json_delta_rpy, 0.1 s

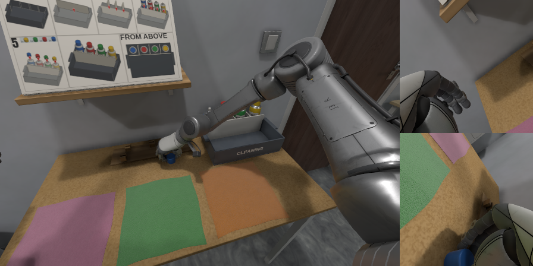R 643 -24 27, 34 -4 -94, 13 99 0, 31, tips 14 25 135, 26 72 137, 7 72 136, -11 68 131. L 488 398 249, -3 14 -99, -99 -15 1, 69, tips 12 -8 134, 25 -93 135, 6 -93 135, -11 -94 131. Base. Head -15 38. Camera 138 -21 546, 76 -21 -62, -26 -97 0

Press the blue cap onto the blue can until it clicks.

{"right": {"grip": 0.15, "thumb": {"thumb_x": 1.9, "thumb_y": 14.0, "thumb_z": -5.6}, "index": {"index_x": -0.4, "index_y": -7.0, "index_z": -2.7}, "middle": {"middle_x": -0.4, "middle_y": -3.5, "middle_z": -1.5}}, "left": {"grip": 0.67}}
